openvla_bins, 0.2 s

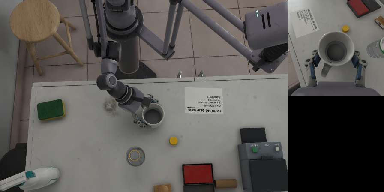R 30 71 957, 61 49 63, -45 86 -23, 76. Camera 1820, 0 -26 -97

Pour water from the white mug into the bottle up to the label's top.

128 128 128 128 128 128 159
